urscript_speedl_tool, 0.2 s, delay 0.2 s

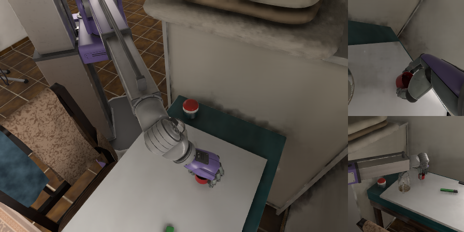R 71 628 295, 0 100 -1, 100 0 -9, 39, tips 15 16 122, 21 69 123, 3 71 123, -12 63 120, -28 65 107. Camera 704, -3 77 64, 100 3 0

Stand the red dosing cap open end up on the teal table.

speedl(in_tool([0.206, 0.097, -0.008, -0.01, 0.02, -0.37]), a=5)
rq_move(189)
set_thumb([-0.001, 0.000, 0.000])
set_index([0.000, -0.001, -0.001])
set_middle([0.003, -0.005, 0.000])
set_ring([0.000, 0.000, 0.000])
set_little([0.000, 0.000, 0.000])
